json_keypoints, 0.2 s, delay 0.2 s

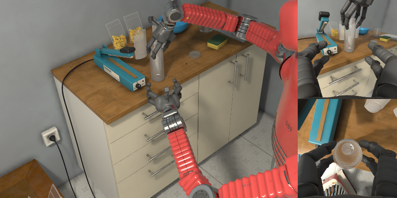R 556 -533 951, 37 -21 -90, -50 -87 0, 45, tips 18 -29 147, 18 32 147, -18 35 147, -18 -35 146. L 512 -320 912, 26 -97 0, -97 -26 0, 85, tips 18 51 147, 18 -50 147, -18 -50 147, -18 50 147. Camera 368 852 1794, 13 -77 -62, -99 -11 -7
{"right": {"points": [511.0, -507.9, 1059.7, 571.8, -504.4, 951.3, 539.3, -561.3, 951.0], "thumb": [18.4, -29.4, 147.0], "index": [18.4, 32.1, 146.8], "middle": [-18.4, 34.6, 146.7], "ring": [-18.4, -34.8, 146.2]}, "left": {"points": [480.1, -204.2, 911.6, 460.8, -333.8, 911.7, 562.3, -306.3, 911.4], "thumb": [18.4, 51.0, 147.0], "index": [18.4, -50.2, 147.0], "middle": [-18.4, -50.2, 147.0], "ring": [-18.4, 50.2, 147.0]}}

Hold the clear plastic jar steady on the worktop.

{"right": {"points": [508.3, -494.8, 1079.5, 564.0, -500.3, 971.0, 541.8, -539.2, 970.8], "thumb": [18.4, -15.1, 142.4], "index": [18.4, 9.2, 140.4], "middle": [-18.4, 12.3, 141.1], "ring": [-18.4, -12.8, 141.4]}, "left": {"points": [480.1, -204.3, 911.6, 460.7, -333.9, 911.7, 562.4, -306.3, 911.4], "thumb": [18.4, 50.9, 147.2], "index": [18.4, -50.6, 147.0], "middle": [-18.4, -50.6, 147.0], "ring": [-18.4, 50.6, 147.0]}}
